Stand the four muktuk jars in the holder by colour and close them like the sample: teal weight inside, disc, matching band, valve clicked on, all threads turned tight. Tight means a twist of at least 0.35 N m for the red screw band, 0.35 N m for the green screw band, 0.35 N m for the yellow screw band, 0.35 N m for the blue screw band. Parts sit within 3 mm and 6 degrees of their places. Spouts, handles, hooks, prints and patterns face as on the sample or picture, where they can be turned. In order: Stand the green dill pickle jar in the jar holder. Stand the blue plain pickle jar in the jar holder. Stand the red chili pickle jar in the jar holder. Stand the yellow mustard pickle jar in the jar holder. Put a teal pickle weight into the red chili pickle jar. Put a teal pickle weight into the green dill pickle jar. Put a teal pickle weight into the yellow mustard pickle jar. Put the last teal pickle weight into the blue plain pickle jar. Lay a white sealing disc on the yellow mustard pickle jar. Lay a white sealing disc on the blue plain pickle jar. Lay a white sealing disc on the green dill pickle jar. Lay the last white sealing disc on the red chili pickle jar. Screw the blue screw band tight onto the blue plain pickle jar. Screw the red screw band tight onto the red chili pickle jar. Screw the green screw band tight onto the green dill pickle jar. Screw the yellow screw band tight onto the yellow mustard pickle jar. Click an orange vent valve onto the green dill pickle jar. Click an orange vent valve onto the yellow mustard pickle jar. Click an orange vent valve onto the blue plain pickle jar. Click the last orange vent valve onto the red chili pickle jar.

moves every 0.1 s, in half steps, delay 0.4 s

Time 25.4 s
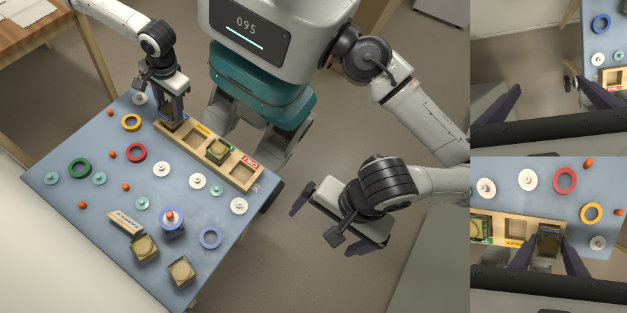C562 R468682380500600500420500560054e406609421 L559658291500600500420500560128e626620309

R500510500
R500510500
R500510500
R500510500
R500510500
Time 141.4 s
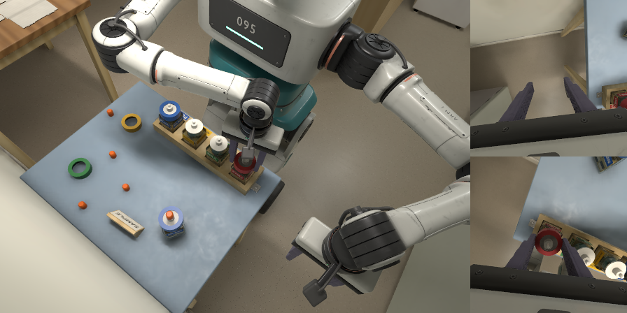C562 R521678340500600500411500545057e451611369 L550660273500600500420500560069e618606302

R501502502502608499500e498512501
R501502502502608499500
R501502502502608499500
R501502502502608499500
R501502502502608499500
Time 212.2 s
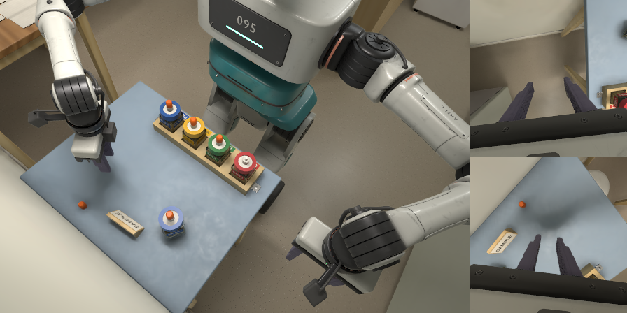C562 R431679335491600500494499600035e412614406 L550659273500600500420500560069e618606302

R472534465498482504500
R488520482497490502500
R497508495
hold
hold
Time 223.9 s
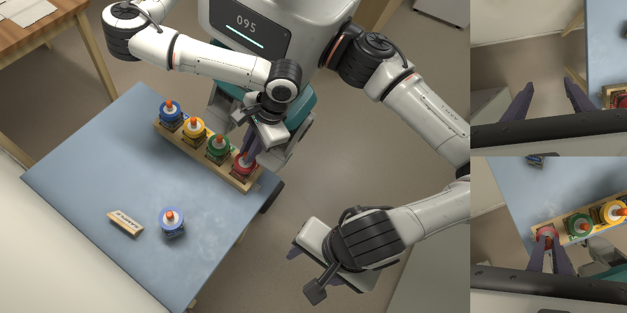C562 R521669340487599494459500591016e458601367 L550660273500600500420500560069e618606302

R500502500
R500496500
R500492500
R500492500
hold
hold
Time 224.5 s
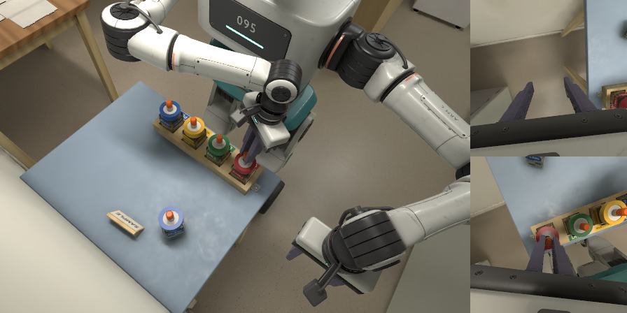C562 R521669340487599494459500591016e458601367 L550660272500600500420500560069e618606302

hold
R502504499
R503506498
R502510499
R500512500
R500510500
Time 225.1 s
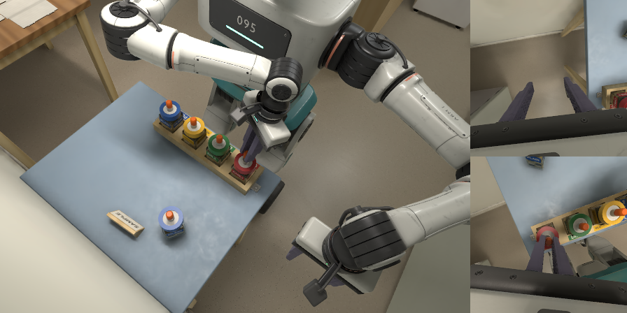C562 R521668340487599494459500591016e458600367 L550659272500600500420500560069e618606302

R500510500
R500514500
R500516500
R500522500
R500528500
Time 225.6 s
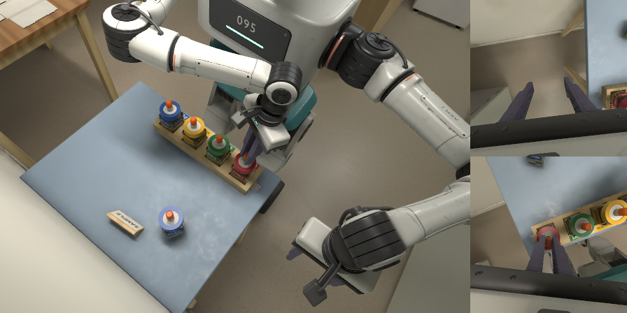C562 R521670340487599494459500591016e459601367 L550659272500600500420500560069e618606302

R501528502
R501526502
R501514502
R501504502
R501500502
hold
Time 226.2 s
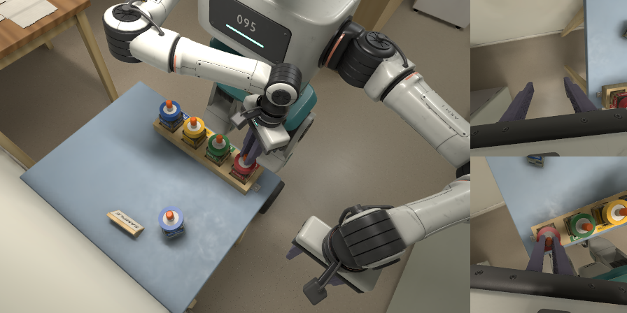C562 R521671340486599494459500591016e459602367 L550659273500600500420500560069e618606302

hold
hold
R500500500502500499519
hold
hold
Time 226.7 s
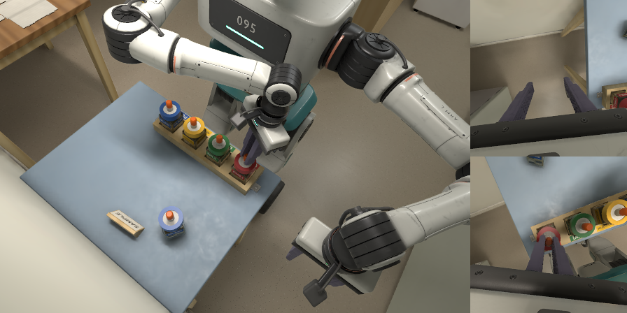C562 R521671340487599494459500591016e459602367 L550659272500600500420500560069e618606302

hold
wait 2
R501500502500500500500
hold
R500500500
hold
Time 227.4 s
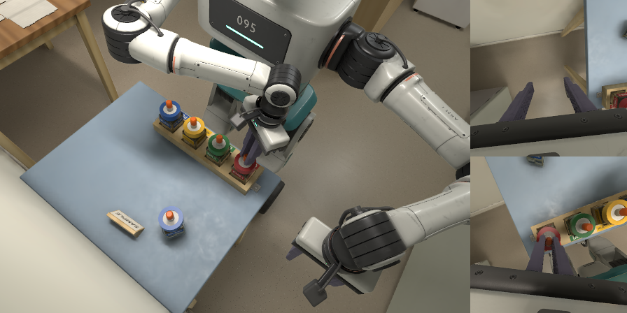C562 R521671340487599495459500591016e459602367 L550659272500600500420500560069e618606302

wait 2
R500482500
R500462500
R497442502
R490432507e493444512
R479434516e479442519
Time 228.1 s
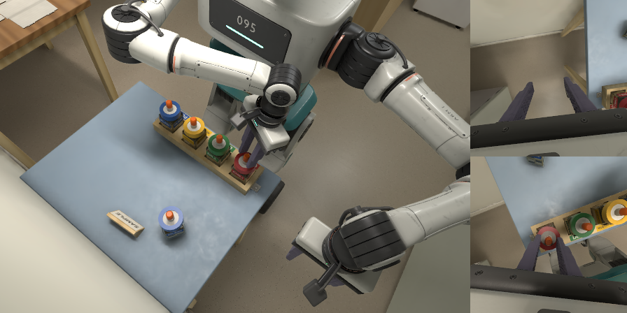C562 R521671340487599495459500591035e459602367 L550659273500600500420500560069e618606302

R469446523e472448523
R471464521e475454524
R479476516e480470518
R491488508e491488508
hold
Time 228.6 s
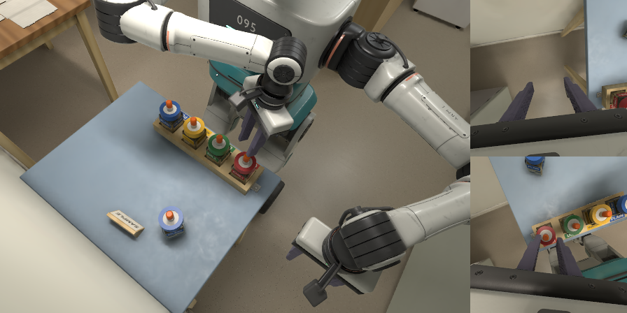C562 R519656342487599494459500591035e456591369 L550659272500600500420500560069e618606302

hold
hold
hold
hold
hold
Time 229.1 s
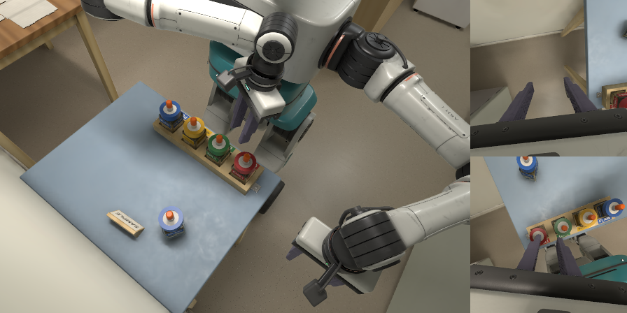C562 R515650345487599494459500591035e452584373 L550660273500600500420500560069e618606302

hold
hold
hold
hold
hold
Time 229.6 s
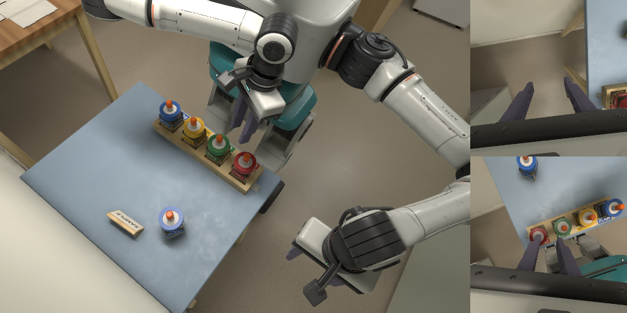C562 R515650345487599495459500591035e452584373 L550659272500600500420500560069e618606302

hold
hold
hold
hold
hold
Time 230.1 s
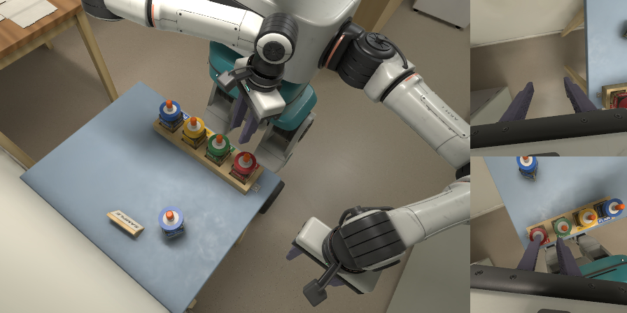C562 R515650345487599495459500591035e452584373 L550659272500600500420500560069e618606302

done
